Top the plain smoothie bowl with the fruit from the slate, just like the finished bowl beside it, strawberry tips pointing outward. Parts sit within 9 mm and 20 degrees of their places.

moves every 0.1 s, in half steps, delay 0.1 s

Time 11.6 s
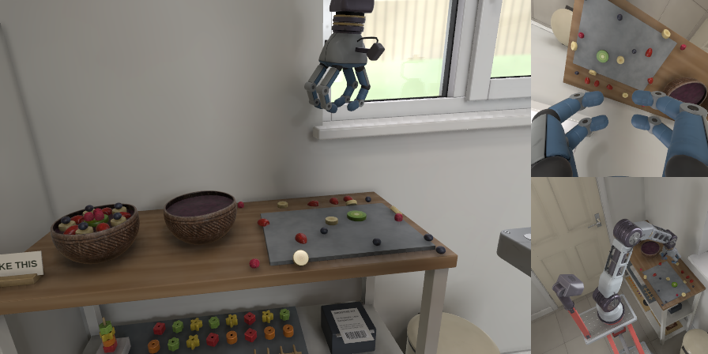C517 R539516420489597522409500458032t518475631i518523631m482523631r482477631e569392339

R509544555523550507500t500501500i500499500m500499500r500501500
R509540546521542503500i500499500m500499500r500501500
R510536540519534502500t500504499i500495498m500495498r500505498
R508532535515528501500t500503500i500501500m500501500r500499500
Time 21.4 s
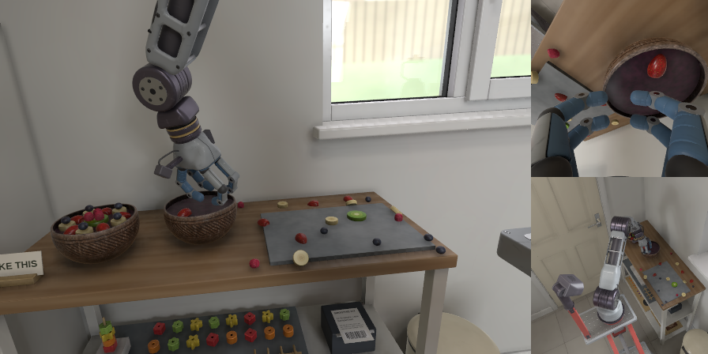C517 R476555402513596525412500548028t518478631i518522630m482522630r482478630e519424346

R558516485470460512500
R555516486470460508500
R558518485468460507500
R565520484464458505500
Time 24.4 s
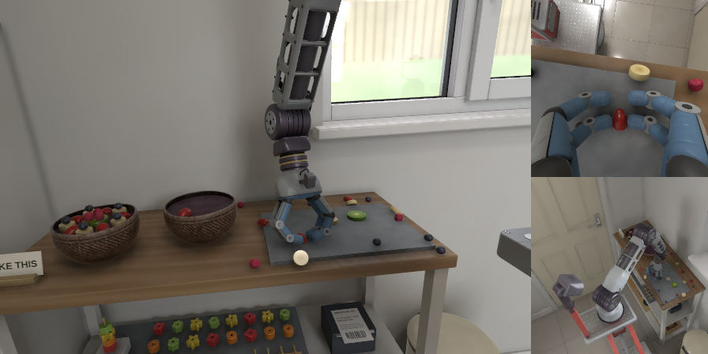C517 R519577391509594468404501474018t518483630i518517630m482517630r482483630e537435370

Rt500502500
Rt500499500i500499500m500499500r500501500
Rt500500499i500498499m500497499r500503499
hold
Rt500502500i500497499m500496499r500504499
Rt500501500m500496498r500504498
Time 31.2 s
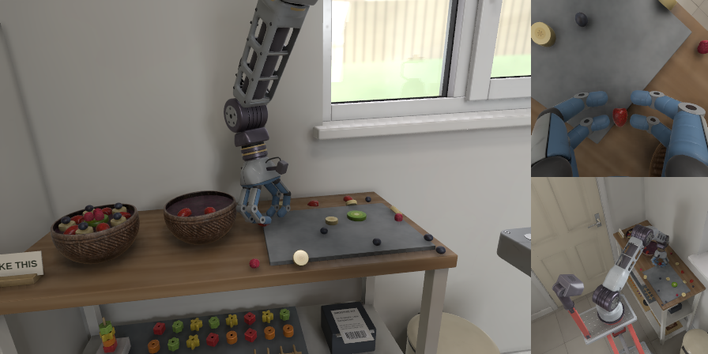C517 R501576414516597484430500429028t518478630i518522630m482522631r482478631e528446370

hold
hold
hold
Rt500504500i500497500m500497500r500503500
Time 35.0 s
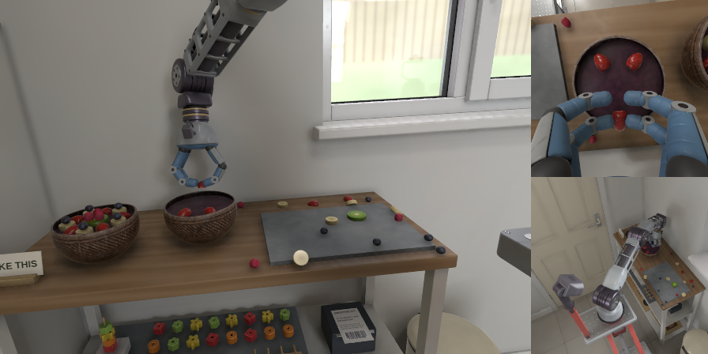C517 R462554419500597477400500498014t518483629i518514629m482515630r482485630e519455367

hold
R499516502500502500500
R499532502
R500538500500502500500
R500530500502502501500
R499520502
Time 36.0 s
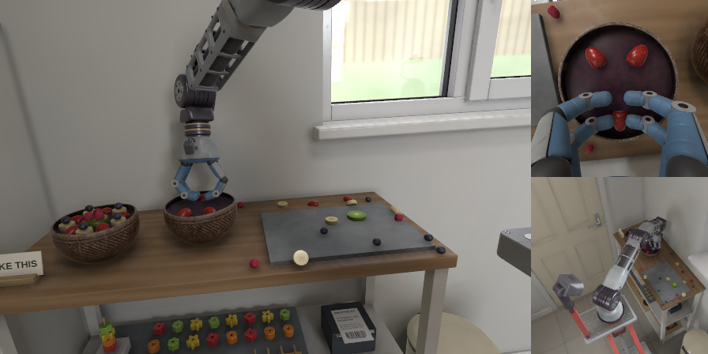C517 R462562419500598478400500500014t518483629i518514629m482515630r482485630e518460368

Rm500505501r500494501
hold
Rm500502500r500498500
hold
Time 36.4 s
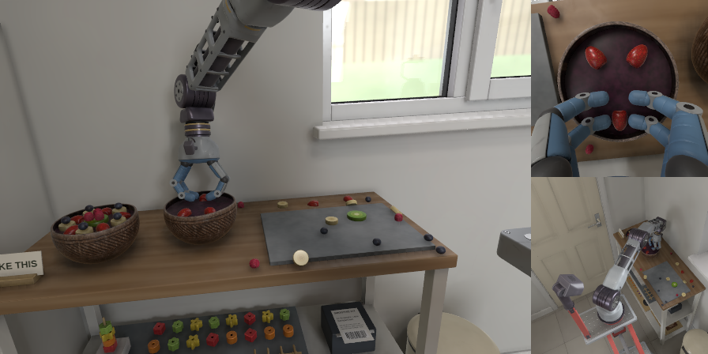C517 R462562419500598478400500500024t518480630i518520630m482520631r482479631e518460368

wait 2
R503484499
R511468496500504500500
R537464491499516502500
R567472490496528503500
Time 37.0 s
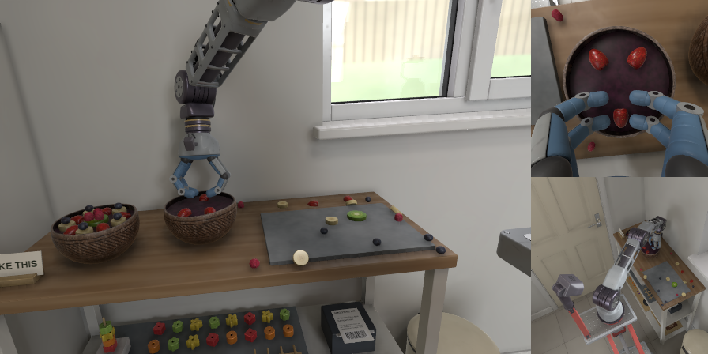C517 R464558418499598478400500503025t518479630i518521630m482521630r482479630e520452367

R589486498496544505500
R596502508497556505500
R592510517497562505500
R580514522497562505500
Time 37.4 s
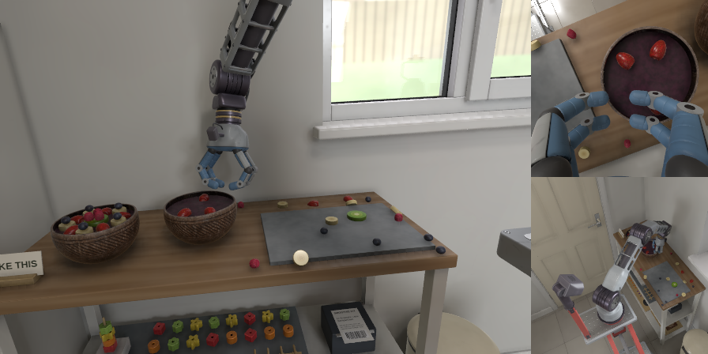C517 R482556419488597479407496537025t518479630i518521630m482521630r482479630e534437369

R574518526499562506500
R571518527499562506500
R570520531499564506500
R568522534502564505500
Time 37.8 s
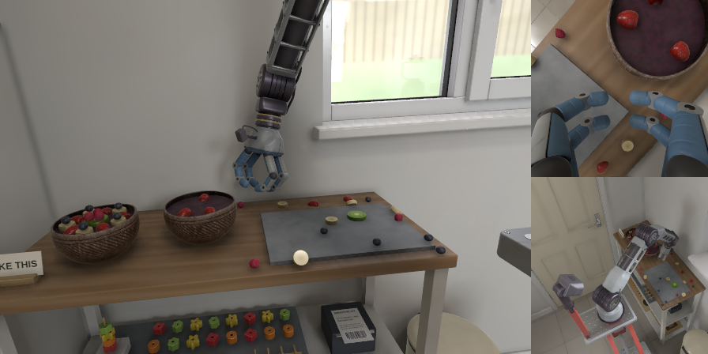C517 R498560424474596486434493575025t518479630i518521630m482521630r482479630e545433373

R570524535504562506500
R571526538504562506500
R577530543504562506500
R581532549505560504500
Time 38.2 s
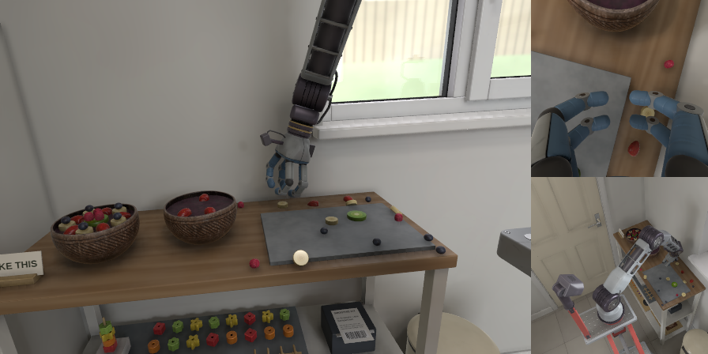C517 R513565433467594502476489596025t518479630i518521630m482521630r482479630e555432376

R582534552504554502500
R574534548504544502500
R558526541504528502500
R539520530502516501500
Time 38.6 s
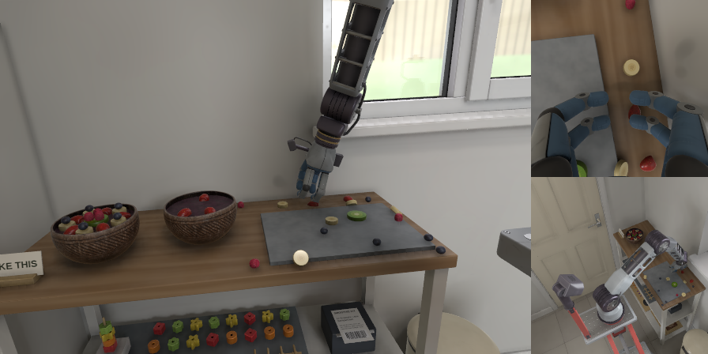C517 R530572444468593517513487598025t518479630i518521630m482521630r482479630e563436381

R519510516
hold
hold
hold
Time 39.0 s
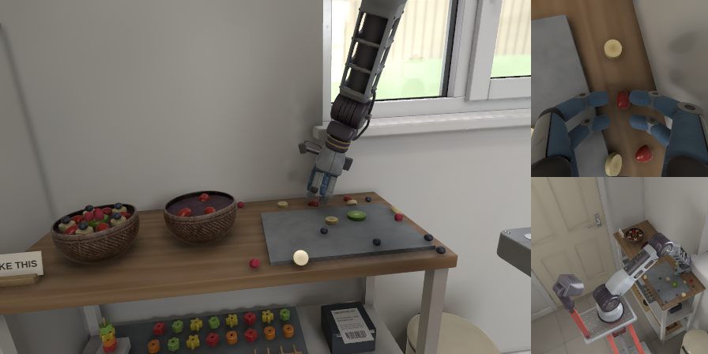C517 R533574447469593519517486598025t518479630i518521630m482521630r482479630e565438382

hold
R486510507500502500500t500502500i500499500m500498500r500502500
R476518513i500498499m500498499r500502499
R474522512502502501500t500503499i500497499m500497499r500503499
R479516512502502501500t500499500i500499500m500499500r500501500
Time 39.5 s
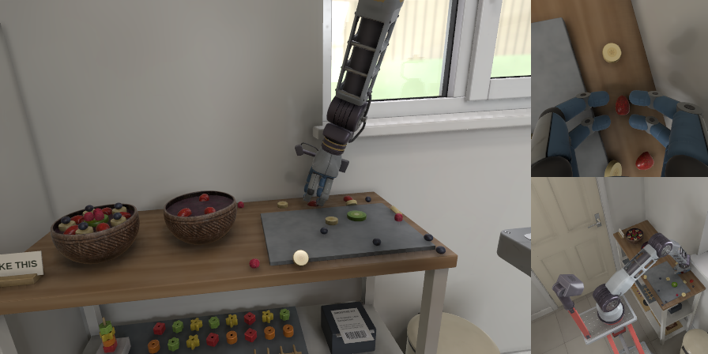C517 R530576448469593519518486597023t518481630i518520630m482520630r482480630e562441383

R485514508t500501499i500498499m500497499r500503499
R490508506t500499501i500501501m500500501r500499501
hold
R497502501i500501501r500498502
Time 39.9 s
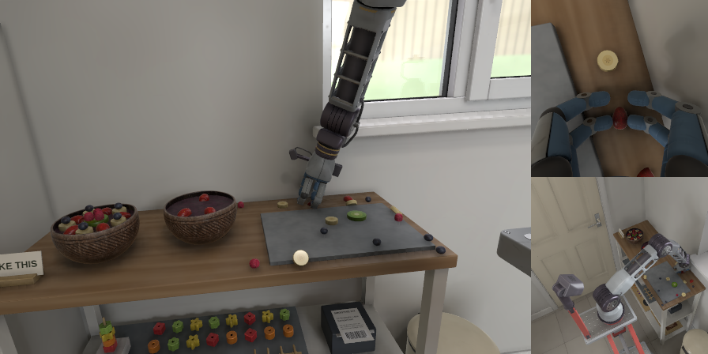C517 R528579450469593519519486597021t518481630i518518630m482518630r482483629e561443384

hold
Rr500498502
Rt500502500i500498500m500498500r500501501
Rt500506500i500495500m500495500r500504500
hold
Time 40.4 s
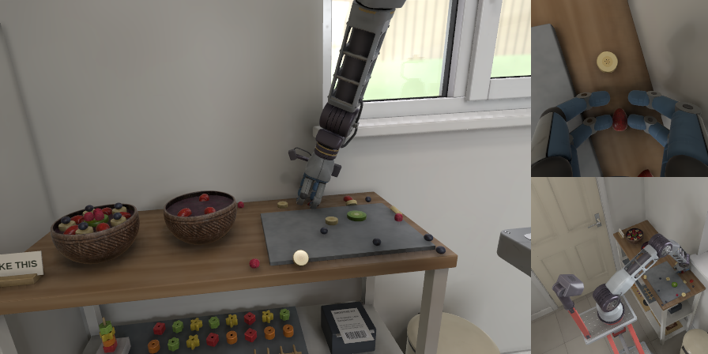C517 R527579450469593519518486597019t518483631i518518630m482517631r482483631e561444384

Rt500501499i500498499m500498499r500502499
Rt500500498i500498498m500497498r500504498
Rt500500499i500498499
hold
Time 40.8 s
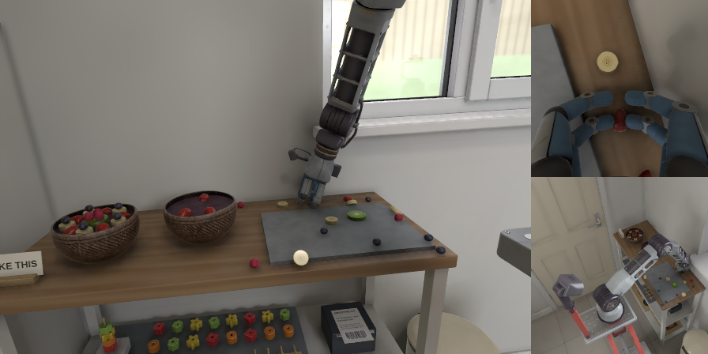C517 R527579450469593520519486597013t518485629i518514629m482515630r482485630e561444384

Rt500501500m500497499
hold
R500498500
R504496497
R513488491
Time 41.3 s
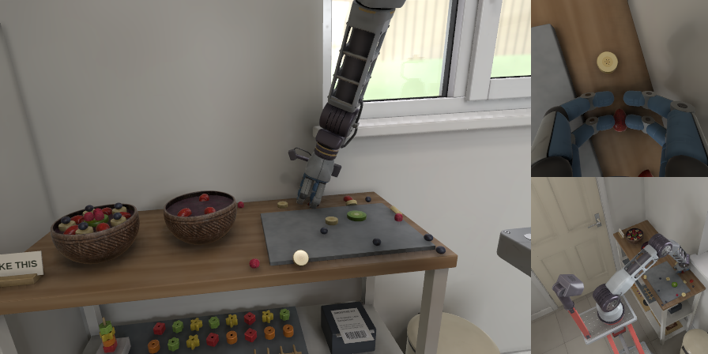C517 R527579450469593520519486597011t518486629i518513629m482515630r482485630e561443384

R522482486r500503499
R518486491
R506496496
hold
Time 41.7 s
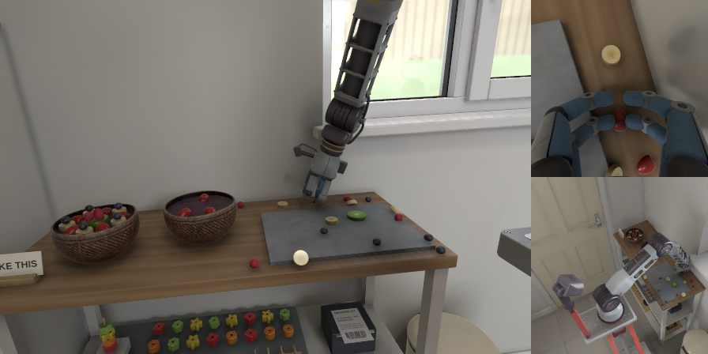C517 R530576448469593520519486597011t518486629i518513629m482515630r482486630e563440383

hold
hold
R490472484
R474446470499502497500
R449440463496504494500
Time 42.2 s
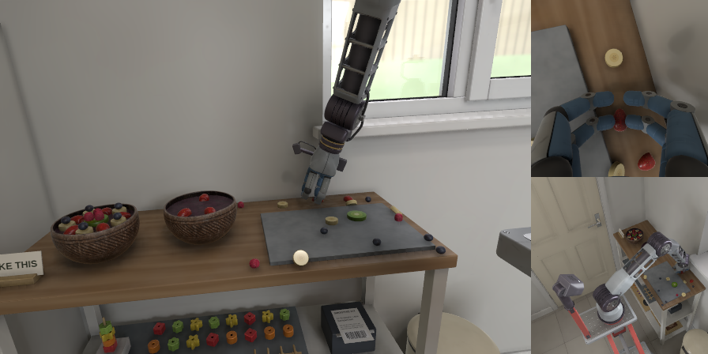C517 R528570445469593520519485597011t518486629i518513629m482515630r482486630e561434380

R429452462494504490500
R421462465491504487500
R421470470488504483500
R416478471485506480500
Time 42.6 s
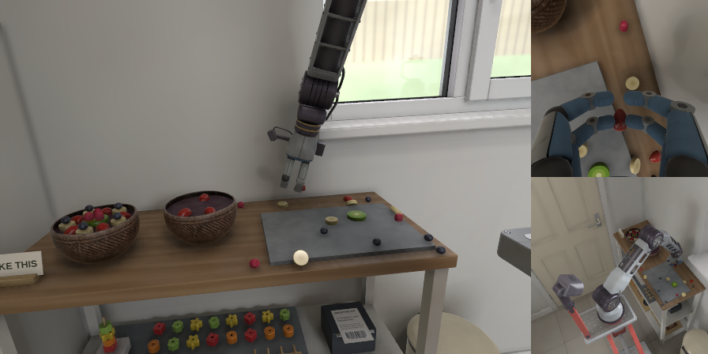C517 R512562438478597515521490597011t518486629i518513629m482515630r482486630e550428372

R410478471484508477500
R405482473487506481500
R405482473494506488500
R405484473502506501500
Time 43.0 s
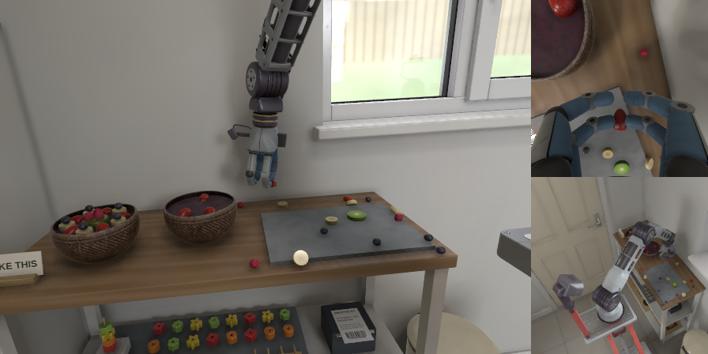C517 R492557431492599507524495597011t518486629i518513629m482515630r482486630e536432367

R404486470507504512500
R403486472513502519500
R404486470516502523500
R404490470517502521500
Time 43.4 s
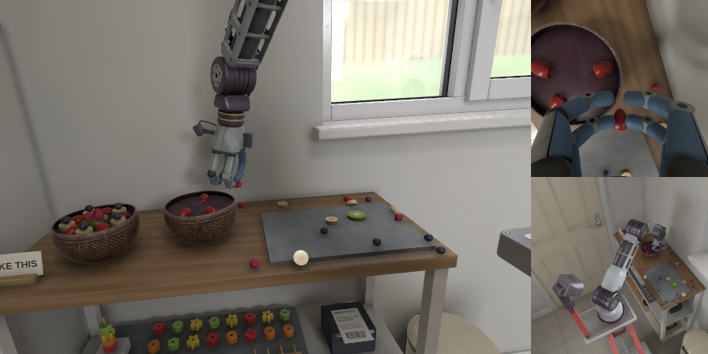C517 R471554425480597516527490596011t518486629i518513629m482515630r482486630e528430360

R405492471514500518500
R407494472509500513500
R416496476506502507500
R434500480
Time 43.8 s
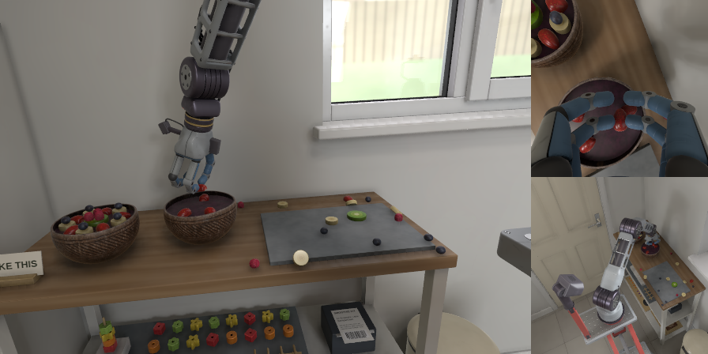C517 R451553419472593523529486595011t518486629i518513629m482515630r482486630e520432354

R456502486
R479502492
R493502497
R500500500
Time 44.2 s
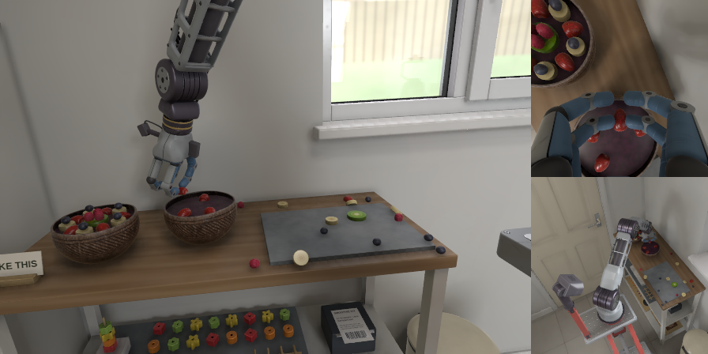C517 R445553417472593523529485594011t518486629i518513629m482515630r482486630e517434353

hold
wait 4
R498516499
R495530497499500502500
R495534497
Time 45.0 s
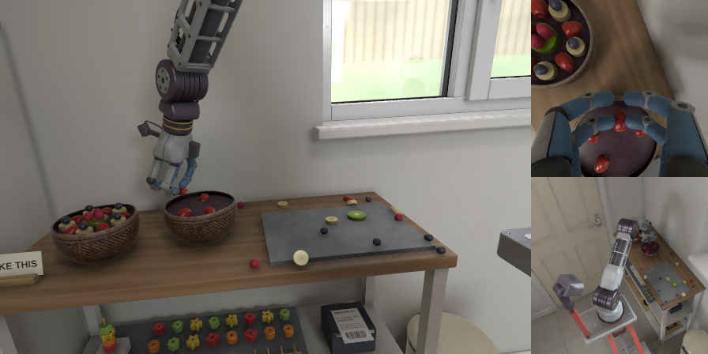C517 R445554417471593523529485594011t518486629i518513629m482515630r482486630e516435353

R498524499
R498518499500502500500
R498512499
R500506500t500499500i500501500m500499499r500501499
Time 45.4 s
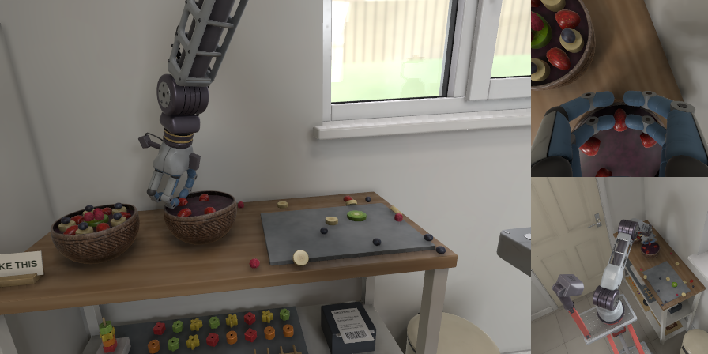C517 R444560417471593523530486594011t518486629i518513629m482515630r482486630e515439354

Rt500496501i500504501m500502500r500498500
Rt500495501i500506501m500504500r500495500
hold
Ri500504501
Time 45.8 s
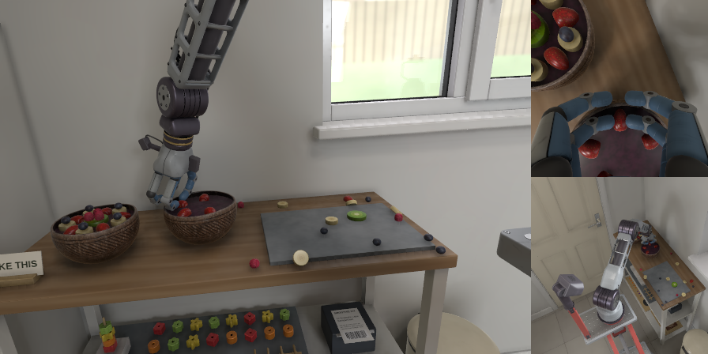C517 R444561417471593523530486594018t518482630i518517630m482517630r482483630e515439354

Rt500499500
hold
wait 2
R502484496
R507470490500504500500t500498500i500501500m500502500r500498500
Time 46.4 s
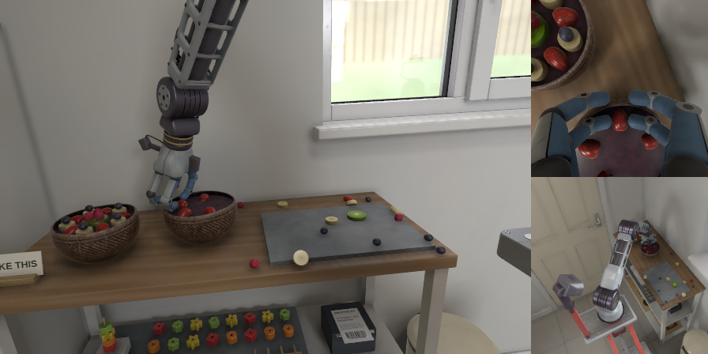C517 R445560417471593523530486594022t518481630i518519631m482519631r482481630e515438354

R528470469497518496500t500497500i500503500m500503500r500497500
R550482451496534494500
R567486448495546491500i500502500
R577492454494554490500
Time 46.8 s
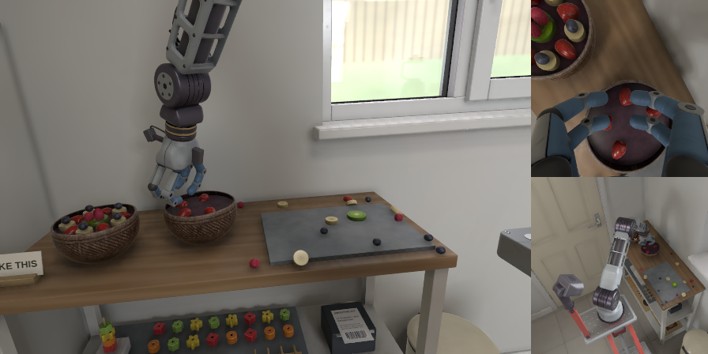C517 R454555408480594526549487586028t518478630i518522631m482522631r482478630e517428348

R583496469491560491500
R585500478489564490500
R581504487488564492500
R575506491487564494500
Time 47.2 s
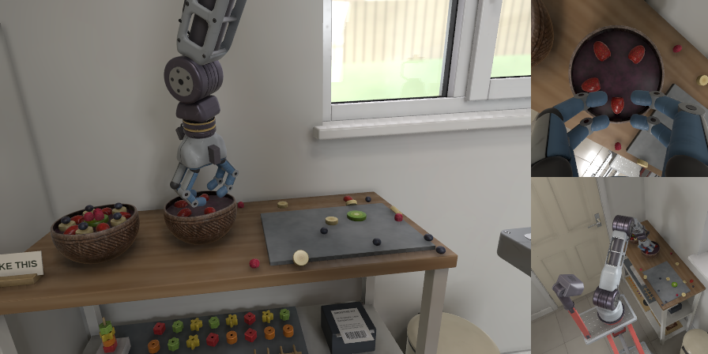C517 R472555403497597524582489557028t518478630i518522631m482522631r482478630e521422346

R572506497487564494500
R569506499486562496500
R565508502486562498500
R565508504485564499500
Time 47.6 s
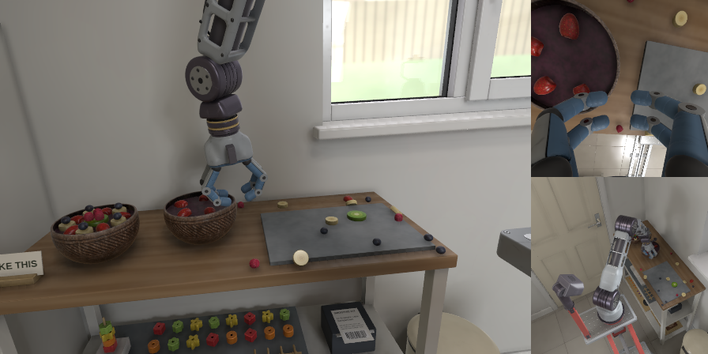C517 R486556402507599515597490520028t518478630i518522631m482522631r482478630e524421349

R560510504486562502500
R558508508488562503500
R555508510488562503500
R552510511488562506500
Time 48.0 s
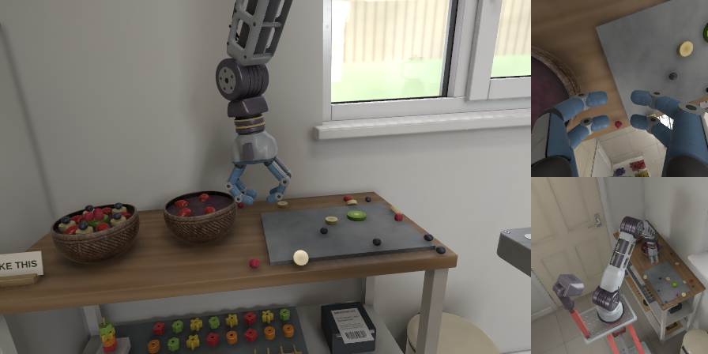C517 R501558403508600499595492469028t518478630i518522631m482522631r482478630e532422357

R549510512489562508500
R549508514489562508500
R548508516491562509500
R547510518492562512500
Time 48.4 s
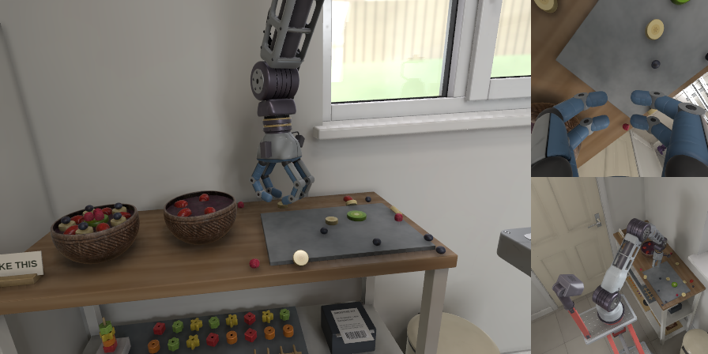C517 R511560406499599489571493430028t518478630i518522631m482522631r482478630e541422363

R545510521492562512500
R544508523494562513500
R544508525496562514500
R544508529498562513500
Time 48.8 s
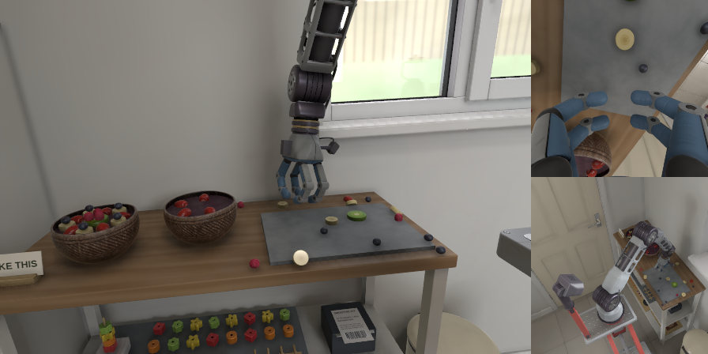C517 R520562411484598489533495406028t518478630i518522631m482522631r482478630e552422368

R543510531500562513500
R544510534502562514500
R546510539503562512500
R545510541503562512500
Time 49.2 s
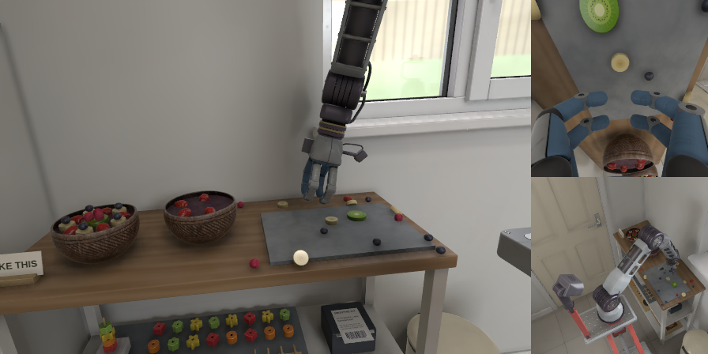C517 R529564419471596500487496401028t518478630i518522631m482522631r482478630e561422372

R546510544506562512500
R548510549507562512500
R547510555510562511500
R550510559511562510500
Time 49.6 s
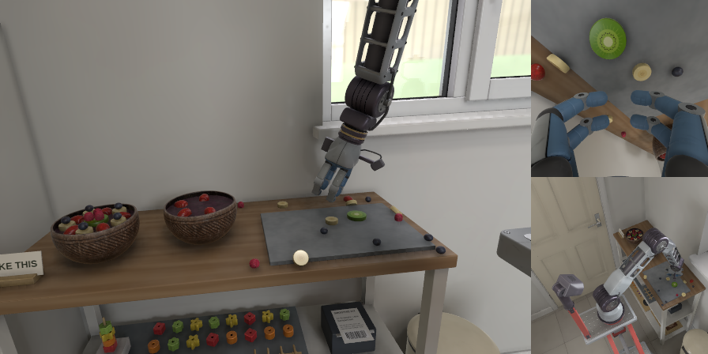C517 R538566428467593516449497414028t518478630i518522631m482522631r482478630e567423374

R551512561512560508500
R552512567512556508500
R554512574511552505500
R553510576509548504500
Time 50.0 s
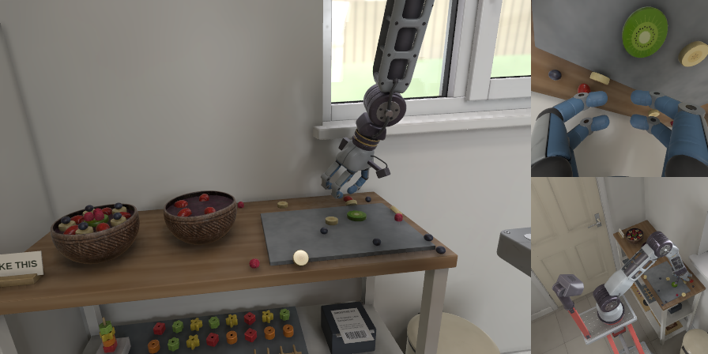C517 R550569442473589536418499442028t518478630i518522631m482522631r482478630e572426377

R544508567508536502500
R533508551506524501500
R517504530504514500500
hold
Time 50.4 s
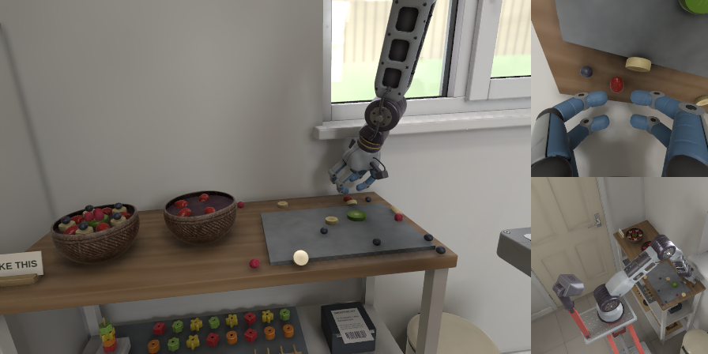C517 R559571454482587546407500464028t518478630i518522631m482522631r482478630e575432381

hold
hold
R496506503500490500500
R496514505500482500500
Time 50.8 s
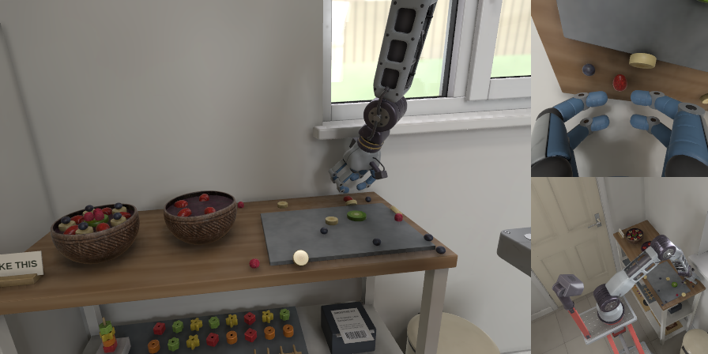C517 R558571455481587546408500462028t518478630i518522631m482522631r482478630e575433381

R494520508499478502500
R493524510499478502500
R491526509500482500500
R491522509500488500500
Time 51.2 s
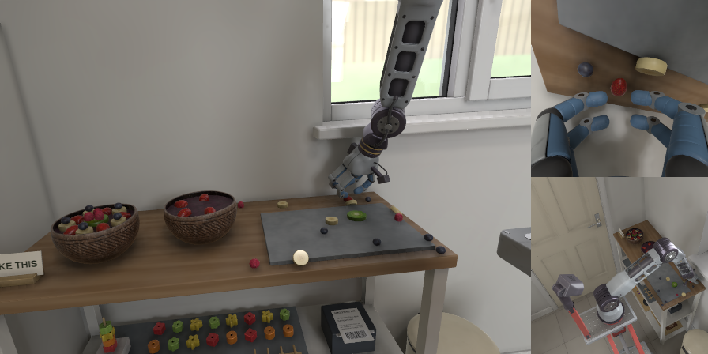C517 R557575457475587543414500449028t518478630i518522631m482522631r482478630e577437384

R494516508
R497510505500498500500
hold
R499502502
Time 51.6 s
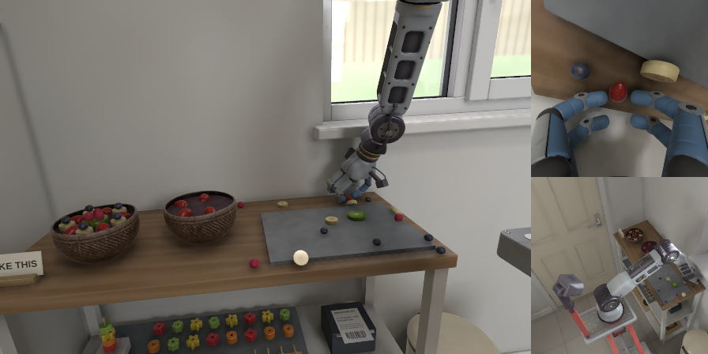C517 R556578458473587542416500446028t518478630i518522631m482522631r482478630e577441386

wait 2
Rt500503500i500498500m500498500r500501500
Rt500506500i500495500m500495500r500505500
Ri500495500
Ri500495500m500495500r500505500
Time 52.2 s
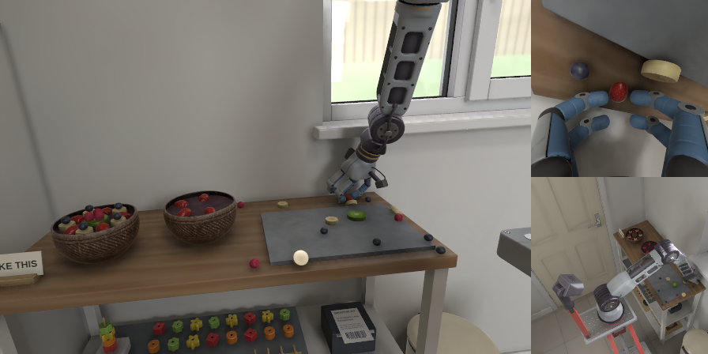C517 R556579458473587542416500446022t518482630i518520631m482520631r482480630e577441386

Rt500502500i500495500m500495500r500505500
Rt500502500i500495500m500495500r500505500
Rt500499500i500499500
Rt500500499i500497498m500498499r500502499
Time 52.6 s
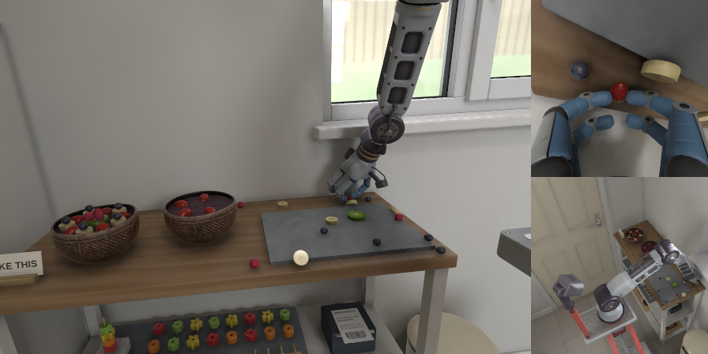C517 R556578458473587542416500446016t518484631i518516631m482515631r482485630e577441386

hold
R501500498t500502499i500495498m500498499r500502499
R502496496m500498499
R507482490
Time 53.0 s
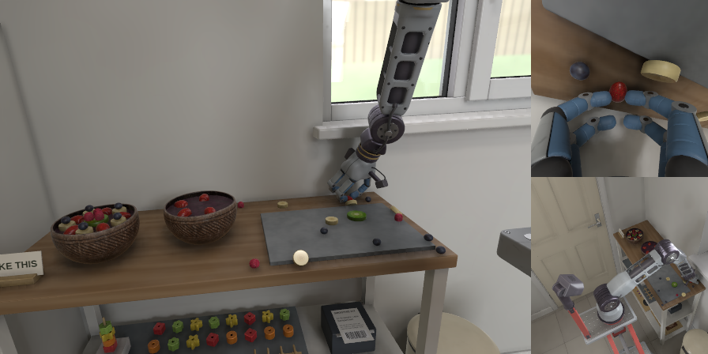C517 R556578458473587542416500446015t518483630i518515630m482512630r482488629e577441385

R507466481500498500500t500503499
R491448463500490500500
R469440443500480500500
R441438432500468500500
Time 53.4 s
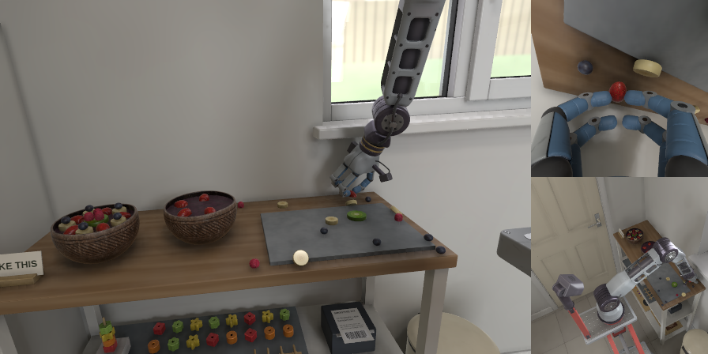C517 R556572454472587541417500444015t518483631i518514631m482511629r482489629e577434382

R421446429500458500500
R408456432500448500500
R402464436499442502500
R398472441497438501500
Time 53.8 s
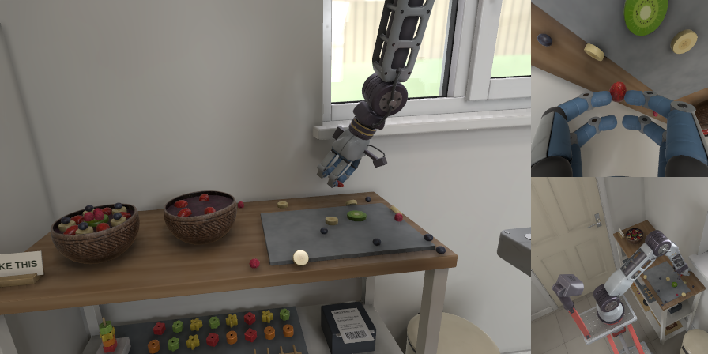C517 R537559437460587530442501419015t518483631i518514631m482511629r482489629e570421373

R397476447498434499500
R397480451500434500500
R397484456499434502500
R394488457497434501500
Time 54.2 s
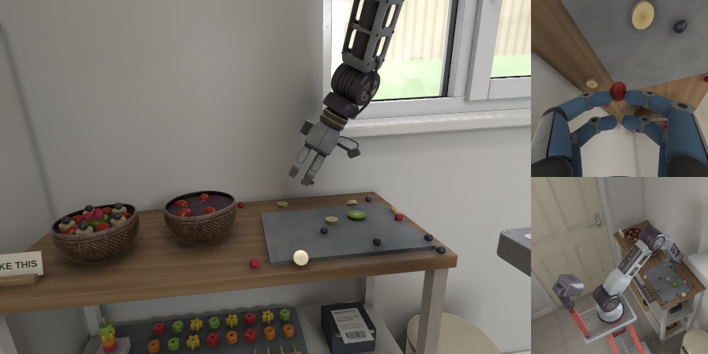C517 R515554425451587508486500401015t518483631i518514631m482511629r482489629e560421370

R391490460500436500500
R385492463500438500500
R383496467500442500500
R390498475499454502500
